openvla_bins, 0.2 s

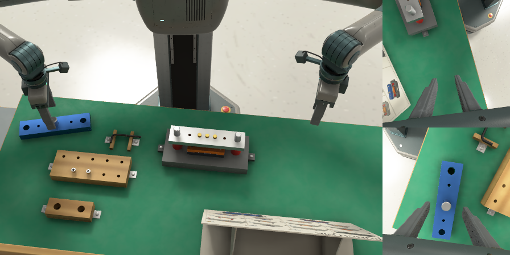R -438 -40 1465, 0 56 83, 16 82 -55, 76. L 349 -38 1304, 0 56 83, 28 -80 53, 41. Base. Camera 2117, 0 -56 -83

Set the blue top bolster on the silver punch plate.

128 135 139 128 128 128 152 128 128 128 128 128 128 81 128 128 128
